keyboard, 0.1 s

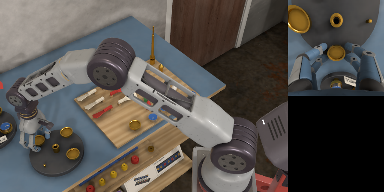R -391 1064 776, 0 100 -2, -37 -2 -93, 44, tips 19 -30 147, 18 30 146, -18 30 146, -18 -30 147. Camera 1906, 0 73 69, 100 0 0

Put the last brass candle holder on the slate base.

> d3 r9 w1 z3
